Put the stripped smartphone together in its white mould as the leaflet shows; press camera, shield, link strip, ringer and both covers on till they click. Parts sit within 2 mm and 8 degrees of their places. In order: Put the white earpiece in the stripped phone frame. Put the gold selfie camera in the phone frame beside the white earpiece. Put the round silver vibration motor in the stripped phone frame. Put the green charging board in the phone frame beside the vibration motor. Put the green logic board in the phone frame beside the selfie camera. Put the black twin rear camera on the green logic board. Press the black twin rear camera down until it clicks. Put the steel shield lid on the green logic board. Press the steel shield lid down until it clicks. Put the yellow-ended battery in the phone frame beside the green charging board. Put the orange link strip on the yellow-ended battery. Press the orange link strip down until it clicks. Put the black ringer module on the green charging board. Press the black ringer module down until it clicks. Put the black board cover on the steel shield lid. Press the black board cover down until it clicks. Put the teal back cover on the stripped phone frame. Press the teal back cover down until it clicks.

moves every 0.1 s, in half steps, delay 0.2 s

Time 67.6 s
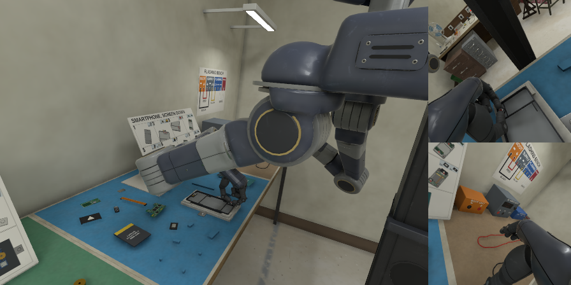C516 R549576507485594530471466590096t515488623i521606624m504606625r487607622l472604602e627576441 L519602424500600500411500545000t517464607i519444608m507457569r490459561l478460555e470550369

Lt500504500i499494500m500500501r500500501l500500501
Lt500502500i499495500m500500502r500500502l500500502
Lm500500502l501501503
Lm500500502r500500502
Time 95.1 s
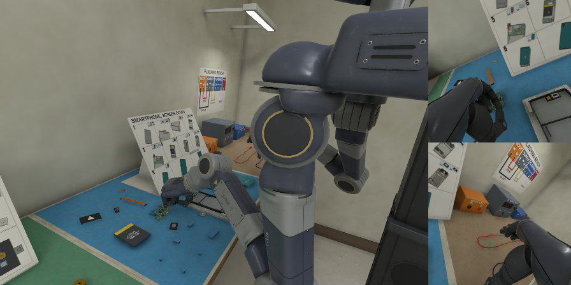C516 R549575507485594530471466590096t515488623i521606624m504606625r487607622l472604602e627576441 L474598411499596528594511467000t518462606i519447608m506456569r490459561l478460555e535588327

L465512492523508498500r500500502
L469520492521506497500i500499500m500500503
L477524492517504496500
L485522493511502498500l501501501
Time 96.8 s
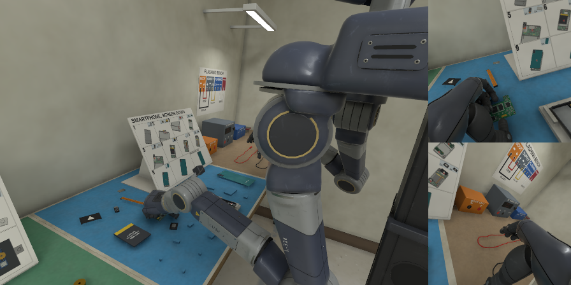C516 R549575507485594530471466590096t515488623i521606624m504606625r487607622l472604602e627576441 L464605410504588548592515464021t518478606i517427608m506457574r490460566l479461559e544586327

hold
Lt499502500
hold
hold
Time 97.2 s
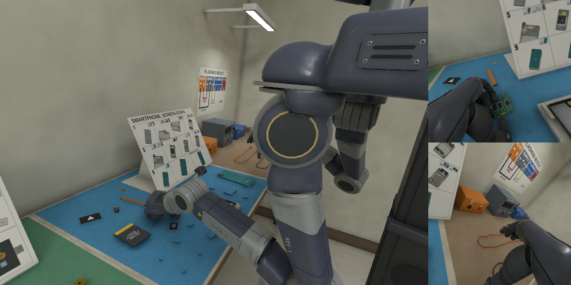C516 R549576507485594530471466590096t515488623i521606624m504606625r487607622l472604602e627576441 L465605409504588548592516464021t517477606i517427608m506457574r490460566l479461559e545586327

L507508497e511498505
L510510495t498502501
L509510496499500497500t498503501
Li499501500
hold
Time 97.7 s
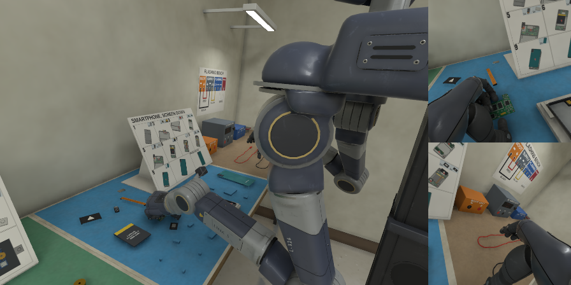C516 R549576507485594530471466590096t515488623i521606624m504606625r487607622l472604602e627576441 L465605409504588548592516464020t517477606i517427608m506457574r490460566l479461559e547586328

Lt498504502
Lt499500501i500504500
L504510498t500498501i500505500
L502512497t500498501
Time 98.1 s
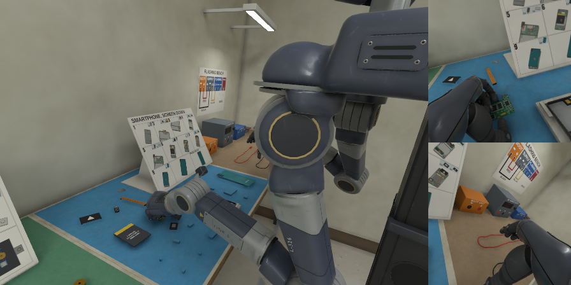C516 R549576507485594530471466590096t515488623i521606624m504606625r487607622l472604602e627576441 L466606409505588548592515464020t517477605i517428607m506457574r490460566l479461559e547586328

L502508497500502500500t500498501i500504500
L501502498t500497501i501504501
L500490500i500505500
L500482500t500497500i501505500
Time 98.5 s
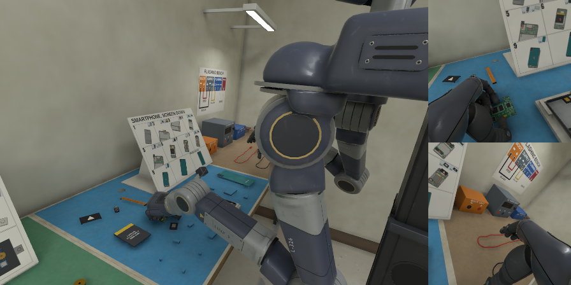C516 R549575507484594530471466590096t515488623i521606624m504606625r487607622l472604602e627576441 L466606409505588548592514463014t518474606i517433607m506457574r490460566l479461559e547586328

L501484498t500497500i501505500
Lt500497500i501505500
Lt500497500i500505500
Lt500497500i500505500
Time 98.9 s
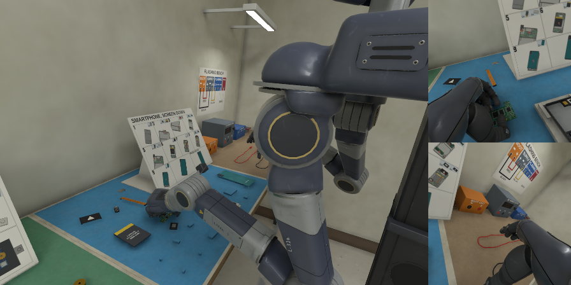C516 R549575507485594530471466590096t515488623i521606624m504606625r487607622l472604602e627576441 L466603409505588548592515463008t518471606i518439608m506457574r490460566l479461559e546586328

Lt500496500i500505500
L499500497t500496500i501505500
Lt500496500i501505500
Lt500496500
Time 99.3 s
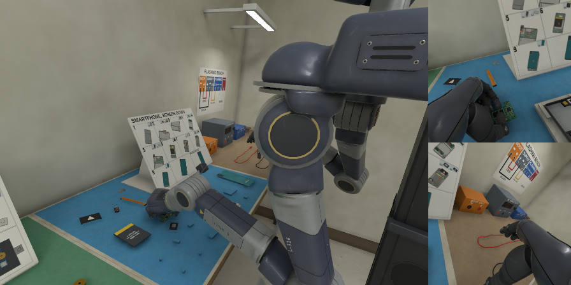C516 R549575507485594530471466590096t515488623i521606624m504606625r487607622l472604602e627576441 L466603409505588548592515463001t518467606i519445608m506457574r490460566l479461559e546586328

L503500499493500500500t500497500
L508504503477502499500t500497500
L508506503462504500500t500496500
L504508500461502501500t500495500
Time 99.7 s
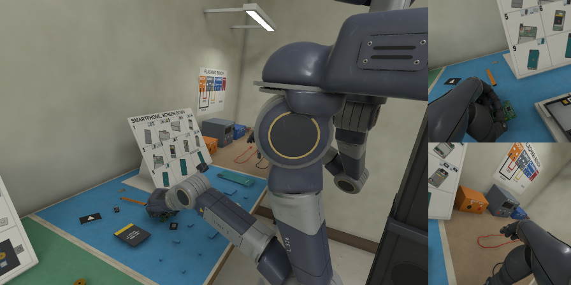C516 R549575507485594530471466590096t515488623i521606624m504606625r487607622l472604602e627576441 L467604409505590544592513462000t518463607i520449608m506457574r490460566l479461559e545586328

L501510498466498505500t500499499i500501499
L501510498471498508500t500498498i500503498m500500498r500500498l500500499
L504506500479500508500m500500497r500500497l500500498
L510504504488500504500m500500497l500500497
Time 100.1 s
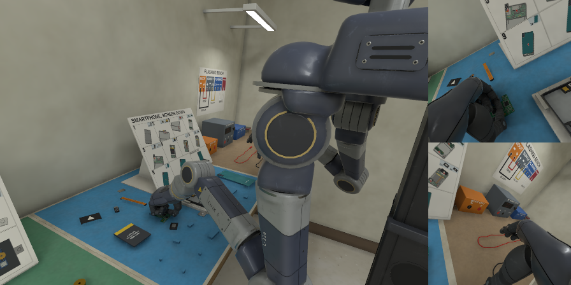C516 R549576507485594530471466590096t515488623i521606624m504606625r487607622l472604602e627576441 L467606408503598518592504460000t517460607i519448608m506457574r490460566l479461559e533588329

L515502507t501493496i501507495m500500497r500500497
L518502509t502485491i503514490m500500497r500500497l500499498
L520502510t504479485i505519484m500500497r500500497l501499498
L518502509i504518486m500500497r500500497l501499498
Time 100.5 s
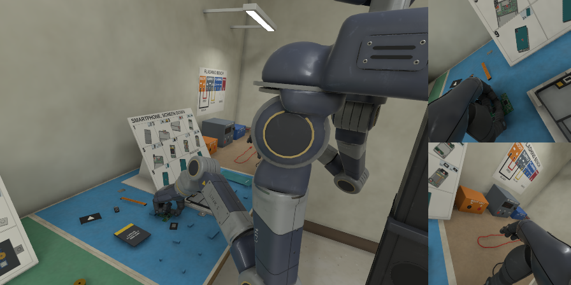C516 R549575507485594530471466590096t515488623i521606624m504606625r487607622l472604602e627576441 L469607409500599510592504460000t517460606i520450607m506457570r490460563l479461556e528589330

L518502509t504480486m500500497r500500497l500499498
L518502509m500500497l500500498
L516502508m500500497r500499498l500500498
Lr500499498l500499498
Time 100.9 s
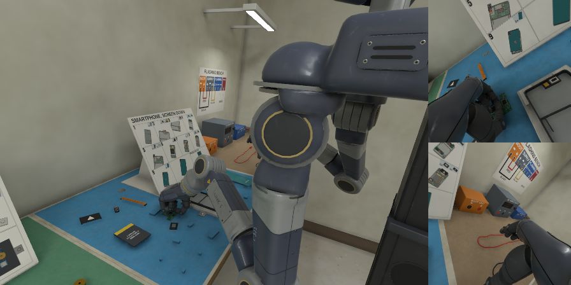C516 R549575507485594530471466590096t515488623i521606624m504606625r487607622l472604602e627576441 L473607412500599510591504460000t517459606i519450607m506456566r490460559l479459553e528589330

L501500498m500499498
L498492496t504483488i504516488m500499497r499499498l500499498
L500480493505500496500t503487492i503512492r499499497
L508464491515500488500t502492495i502507495m500499497l500499498
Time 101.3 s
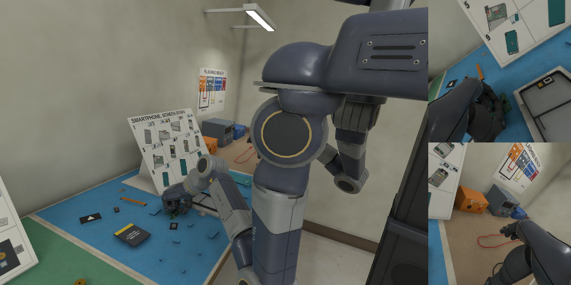C516 R549576507485594530471466590096t515488623i521606624m504606625r487607622l472604602e627576441 L474607412500600510591504460000t517459606i519450607m507456564r491459557l478458551e527589330

L514462490519500486500t501497498i501503498m500499497r500499498l500499498
L510478492511500490500t501501499i501499500m500499499r500498499l500499499
Lm500500503r500499502l501501502
Lm500501506r500500504l501502504
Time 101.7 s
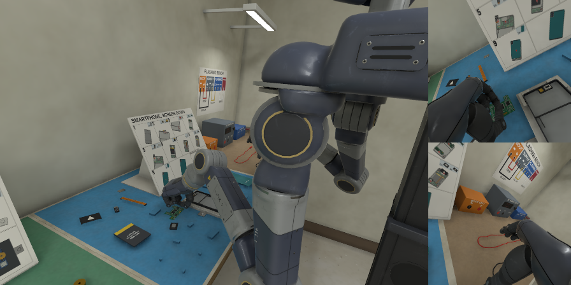C516 R549575507485594530471466590096t515488623i521606624m504606625r487607622l472604602e627576441 L477600411508598519592500460000t517460606i520450607m507454560r490458554l478457549e528589330

Lm500501506r500501505l501502504
Lt501493496i501506496m500501505r500501504l501501503
Lt502485491i502513490m500501502r500501502
Ri499500500m500496500 Lt503481487i503517486m500500499r500500499l500500499
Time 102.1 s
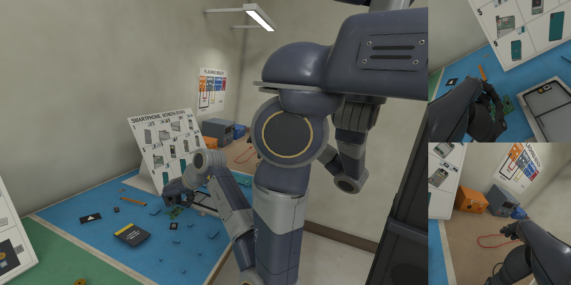C516 R549576507485594530471466590096t515488623i521606624m504606625r487607622l472604602e627576441 L477600411509598519592500460000t518461605i520449607m507455566r490458558l479459553e528589330

Ri497500500m500476497r500484501l500495502 Li502516487m500500497r500499497
Ri496500500m501449480r500456492l502471507 Li504516487
Ri495500500m502445456r502438465l506442491 Lt505484487i505515487m500499498l500499499
Rm502466456r503452448l507442463 Lm500499498r500499499l500499499
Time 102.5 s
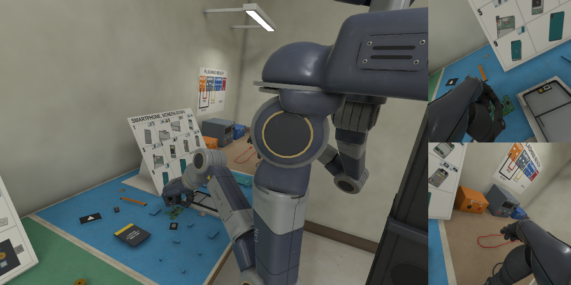C516 R549575507485594530471466590095t515488623i519606624m504591624r487597623l472601604e627576441 L477600411509598519592500460000t516459604i519450606m507456565r490458558l478459552e528589330

Rm501488473r502478457l505467455 Lt504484487
Rl501493467 Lt504485487i505514487
Rm500499495r500500495l500500489 Lr499500499
Rr500500498l501500498 Li505513488
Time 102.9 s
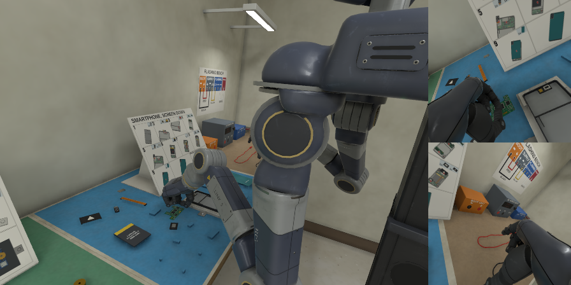C516 R549575507485594530471466590072t515488623i515605624m506545578r490539571l479538568e627576441 L477600411509598519592500460000t516459604i520450606m507455563r490457557l478458551e528589330

Rt500501500i500498501r500501497l500500497 Lt503488491i504510491m500500498r500499498l500500499
Rt500509502i500485502 L499498497503500499500t503492494i503506494m500500499r500500499
Rt500512501i500483499l500500498 L499496497t501505500i500491500m500501505r500500503l500501501
Rt500514500i500487497 L499496497506500499500t499523503i498475503m500502510r500502505l501501505
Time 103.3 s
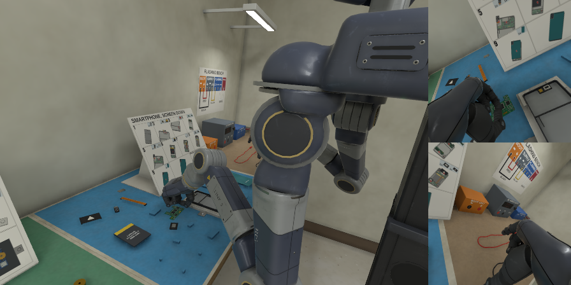C516 R549575507485594530471466590071t515489623i515604624m506544574r490540567l479539561e627576441 L477600411509598520592500460000t516459603i520450605m507455562r490456555l478458551e528589330

Rt500511495i500490487 L499498497509498496500t499526504i498471504m499501511r500502506l501503509
Rt500511489i501489484 L498500496513498494500t499519503i498480503l501502507
Rt500512484i501490487 L498500496516498494500t500508500i499493500m500500504
Rt501510487i501492494 L498500496516498494500t501502500i499500500r500500502
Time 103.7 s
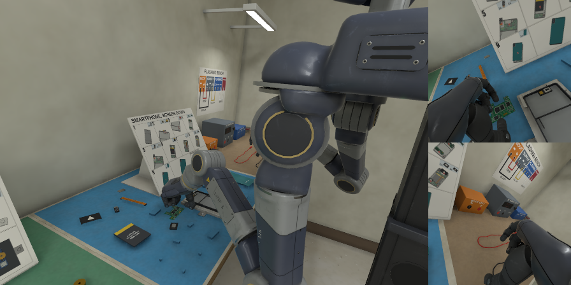C516 R549575507485594530471466590043t515506622i515583617m506544574r490540566l479539560e627576441 L476599411511596525592500461025t516480606i518424608m506457572r490459561l478461557e530589329

Rt500508492i500497499 L498500496516498494500t501500499i500502499r500500502
Rt500503497i500497500 L498500496515498495500t501499499r500500502
Rt500504499 L498502496512498496500i500502500r500500502
Rt501504499i501495498m500500499r500500499l500500499 L498502496510498495500
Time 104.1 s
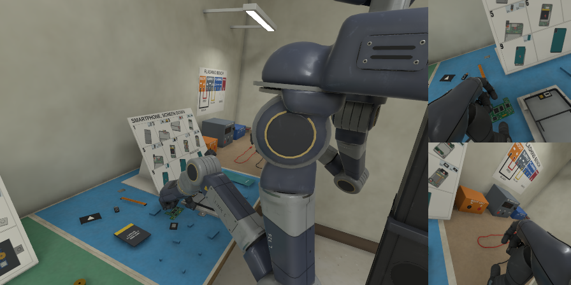C516 R549575507485594530471466590026t516518607i516574608m506544574r490540566l479539560e627576441 L476599411515592536592500462028t517483607i517422608m506457575r490459563l478461559e536588328

Rt501503500i500499500m500499500l501500500 L497502498507498497500
Rt500503499i500496498m500500499l500500499 Lt500499500i500501500r500501501
Rt500500501i500502501m500500501l500500501 L501502498503500499500
Rt500499500 L501500498
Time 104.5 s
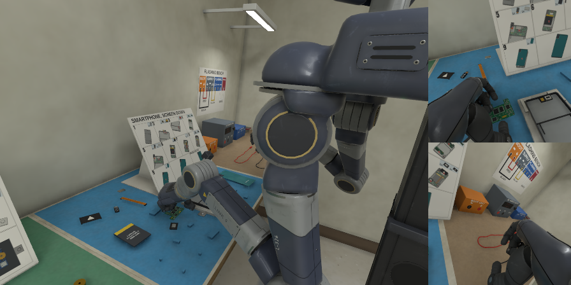C516 R549575507485594530471466590021t517522606i517571607m506544574r490540566l479539559e627576441 L475600411517589542593500463027t517482606i517424608m506457575r490459565l479461559e540587328

Rr500500501 Li500501499
Rl501500500
hold
hold
R499498497
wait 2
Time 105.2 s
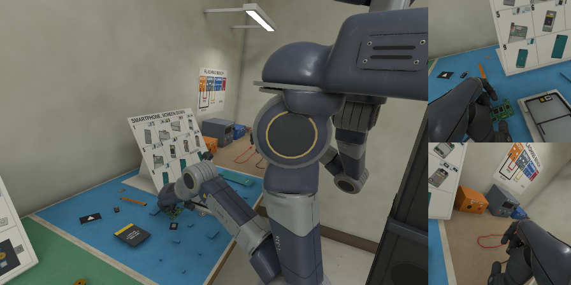C516 R549575507485594530471466590022t517521606i517572608m506544575r490540566l479539560e627576441 L475600412517589543593500463025t517481606i517425607m506457575r490460566l479461559e540587328

L498502499
L490520501
L483538504
L489534502
L496518500
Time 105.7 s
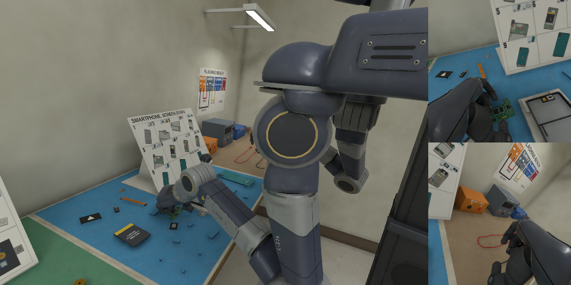C516 R549575507485594530471466590022t517521606i517572608m506544575r490540566l479539560e627576441 L474603412517589543593500463025t517481606i517425607m506457575r490460566l479461559e540587328

L499508497
hold
hold
Li499500501
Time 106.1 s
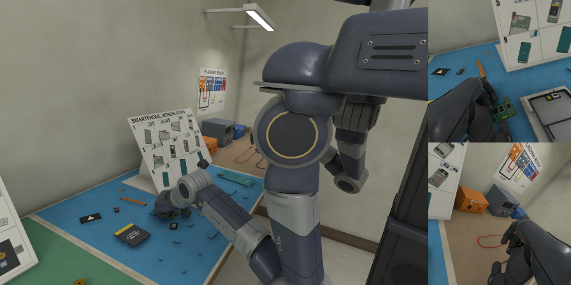C516 R549575507485594530471466590022t517521606i517572608m506544575r490540566l479539560e627576441 L473606412517589543593500463025t517481606i517425607m506457575r490460566l479461559e541587328

Lt499496500i500504501
hold
Li500505500
Lt500497500i501505500
Li501505500
Lt500497500i501505500
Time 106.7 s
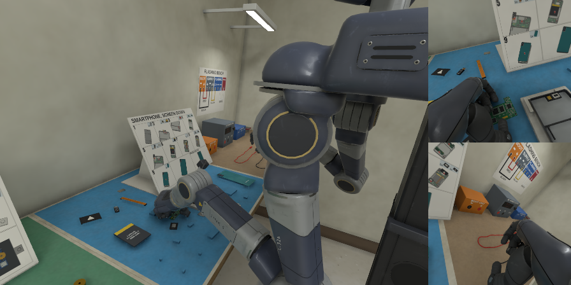C516 R549575507485594530471466590022t517521606i517572608m506544575r490540566l479539560e627576441 L472606412517589543593500463020t517478606i517429607m506457575r490460566l479461559e541587328

Lt499497500i500505500
Lt499500500i500501500
Lt499498500i500502499m500500498r500500499l500500499
Lt499497499i500503498m500500497r500500497l501500497
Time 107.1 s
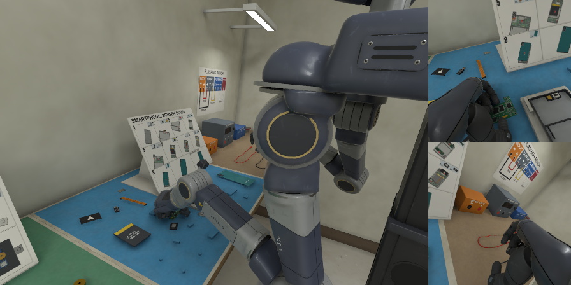C516 R549575507485594530471466590022t517521606i517572608m506544575r490540566l479539560e627576441 L473606412517589543593500463016t518477606i517434608m506457575r490460566l479461559e541587328

Lt500496499i501504498m500500497
L501498498m500500497r500500497l501499497
L501492498t499497499m500500497r500500497l501500497
L501482498t499498499m500500497l500500498
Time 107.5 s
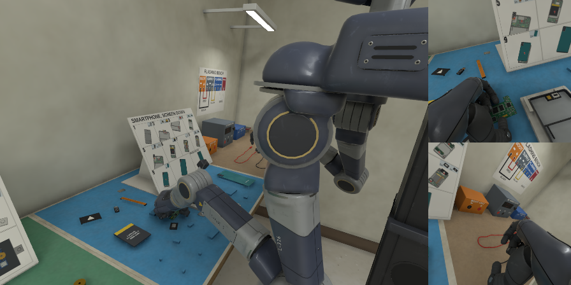C516 R549575507485594530471466590022t517521606i517572608m506544575r490540566l479539560e627576441 L473606412517589543593500463016t518476607i517433608m507457572r490460563l479461557e541587328

L501478498t499499499i500504499m500500497r500499498l500499498
L501486498m500499498l500499499
L501494498l500499500
hold
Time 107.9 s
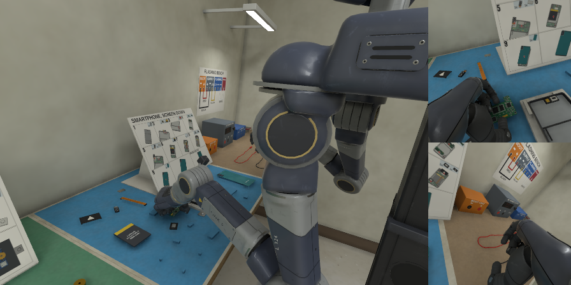C516 R549575507485594530471466590022t517521606i517572608m506544575r490540566l479539560e627576441 L473603413517589543593500463016t518476607i518433608m507457568r490460560l479460554e539587328

hold
L504484500499500502500
L508468505497498505500
L520456520493500515500
L536450537489502521500
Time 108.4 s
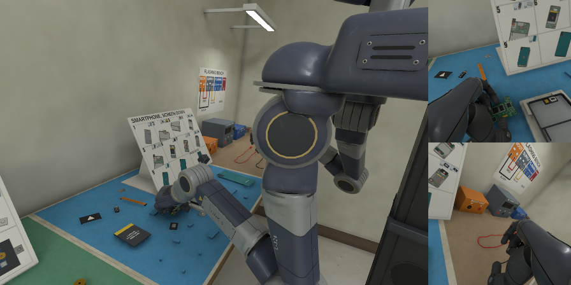C516 R549575507485594530471466590022t517521606i517572608m506544575r490540566l479539560e627576441 L473602413517589543593500463016t518476607i517433608m507456567r490459560l479460554e539588328

L553464555492506516500
L564486567498510506500
L555514559505512489500
L539536544511512476500t499498499
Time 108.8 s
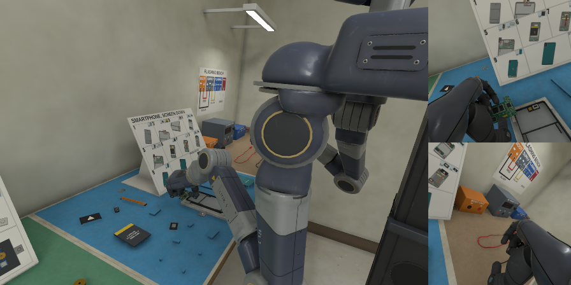C516 R549575507485594530471466590022t517521606i517572608m506544575r490540566l479539560e627576441 L480593421506593537592509461016t518476607i517433608m507456567r490459560l479460554e529589329

L524540525508508479500i501505498
L512532510505504489500t499497498m500500499r500499499l500500499
L504518500
L501506498t500499499i501504499
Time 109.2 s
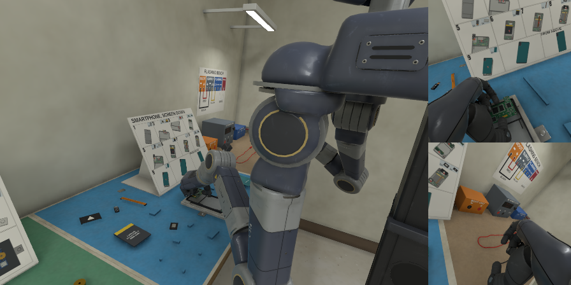C516 R549575507485594530471466590022t517521606i517572608m506544575r490540566l479539560e627576441 L490598431519590540589501455016t517476607i517433608m507456567r490459560l479460554e525589331

Lm500500501l500500501
Lr500500501
hold
L499500497500498500500
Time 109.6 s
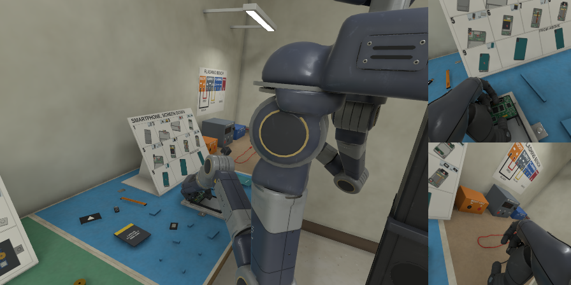C516 R549575507485594530471466590022t517521606i517572608m506544575r490540566l479539560e627576441 L491601432521589541589500454016t517476607i518433608m507456567r490458559l478460554e526589330

L499502497500496500500
hold
L501502498
hold
L499502497
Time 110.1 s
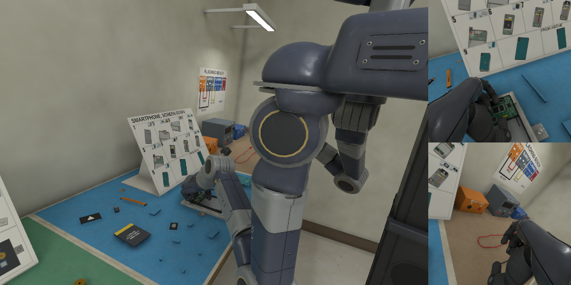C516 R549575507485594530471466590022t517521606i517572608m506544575r490540566l479539560e627576441 L490601432521589541590500456016t517476607i518433608m507456567r490458560l478460554e526589330

hold
hold
hold
Lt500499499i500502499
